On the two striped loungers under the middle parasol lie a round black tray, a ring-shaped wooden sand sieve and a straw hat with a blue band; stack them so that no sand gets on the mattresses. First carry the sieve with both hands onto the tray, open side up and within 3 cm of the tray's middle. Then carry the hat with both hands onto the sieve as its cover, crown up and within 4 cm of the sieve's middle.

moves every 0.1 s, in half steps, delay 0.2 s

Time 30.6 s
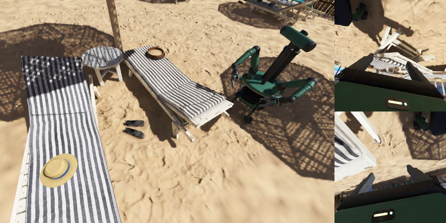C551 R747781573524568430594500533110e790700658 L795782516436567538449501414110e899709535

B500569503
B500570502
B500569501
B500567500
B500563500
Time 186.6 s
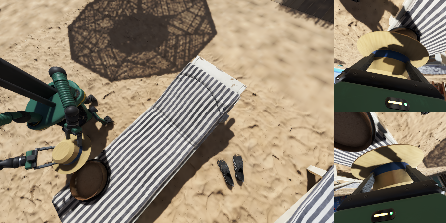C568 R286716259570568525466501594103e185650295 L309716280468568434590499456105e295656393

B504498498
B505497498
B506497497
B506496496
B507496496
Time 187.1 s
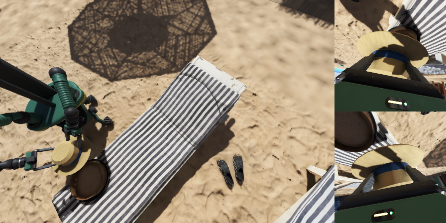C568 R286716256570568524466501594103e185650293 L309716277467568434589500455105e296656390

B508495496
B509495496
B509495496
B509495496
B508495496
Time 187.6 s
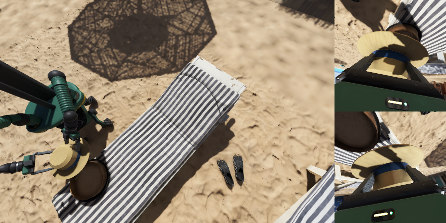C568 R285716249570568523468501595103e184650288 L308716270466568435589500454105e297656384

B508495496
B507496496
B506497497
B505497497
B505497498
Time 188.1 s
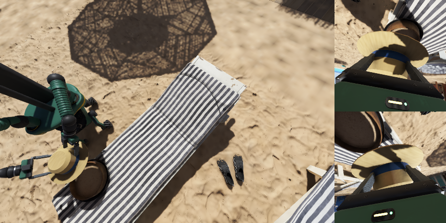C568 R284716243570567522469501595103e184650284 L308716263465568435588500453105e298656378

B503498499
B502499499
hold
hold
B502499499
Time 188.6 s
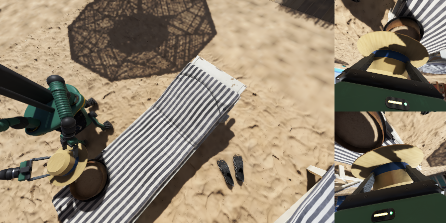C568 R284716241571567522470501595103e184650282 L307716261465568435588500452105e298656375

B504498498
B505497498
B506496497
B507496496
B507496496
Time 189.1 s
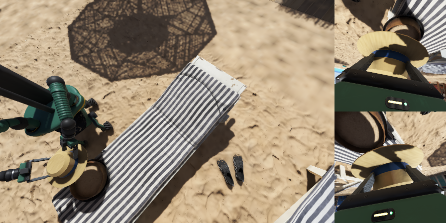C568 R283716238571568521471501596103e184650280 L307716258464568435587500451105e299656372

B508495496
B509495496
B509495496
B508495496
B508495496
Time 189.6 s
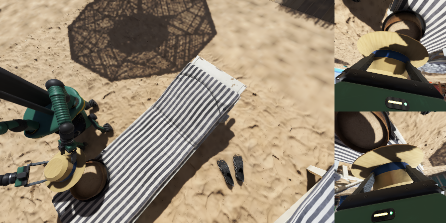C568 R282716232571568520472501596103e183650275 L306716251463568436587500450105e300656365

B508495496
B507496496
B506496497
B506497497
B505498498
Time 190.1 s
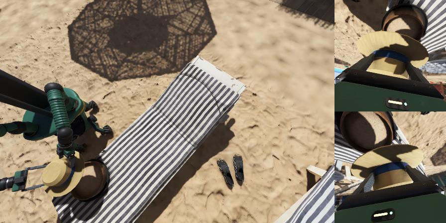C568 R281716226571568519473501596103e183650270 L305716245463568437586500449105e300656359

B503498499
hold
hold
B501500499
B503499498
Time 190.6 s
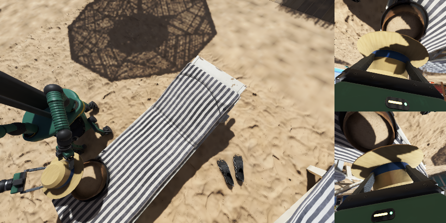C568 R280716224571567519474501597103e182650269 L305716243462568437586500448105e301656357

B504498498
B505497498
B506496497
B507496496
B507496496
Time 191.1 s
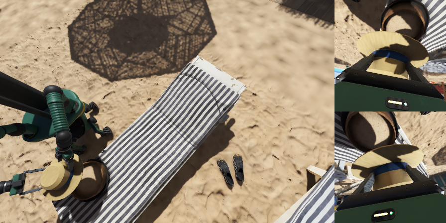C568 R280716221571568518475501597103e182650266 L304716239462568437585500448105e301656354

B508495496
B509495496
B509495496
B508495496
B508495496
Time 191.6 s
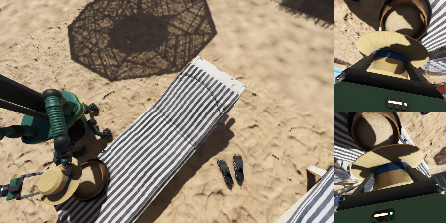C568 R278716214572568517476501597103e181650261 L303716232461568438584500446105e302656347

B508495496
B507496496
B506497497
B505497498
B504497498
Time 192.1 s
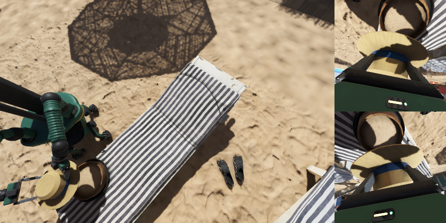C568 R277716209572567516478501597103e181650257 L302716226460568438584500445105e302656341

hold
B501500499
B502499499
B504498498
B504498498
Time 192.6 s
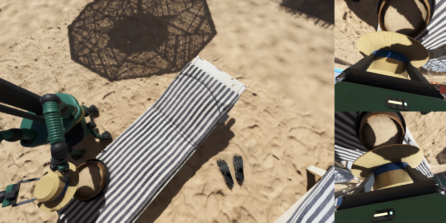C568 R276716207572568515478501598103e180650256 L302716224459568438583499445105e302656339

hold
hold
hold
hold
R516512516 L485510493
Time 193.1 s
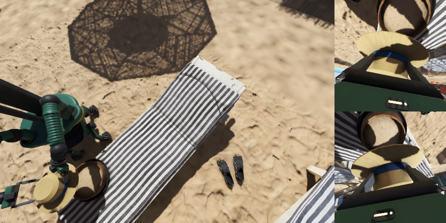C568 R276716205572568515479501598103e180650255 L301716223459568439583500444105e303656337

R520526517503492500500 L489524494
R526546516 L495544493500506503500
R527560514504492498500 L496558492502506504500
R527574514504492498500 L496570492503506503500
R527578514506492499500 L496576492503506503500
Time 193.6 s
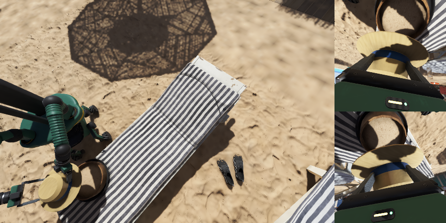C568 R278725205572568516478499598103e182653250 L304725222459568439583500445105e306659336

R526578516506492499500 L494578495503508503500
R523580516506492499500 L492578494503508503500
R520578517 L488578495502508504500
R517576517504492498500 L485574496502508504500
R517570517504492498500 L485568496503508503500
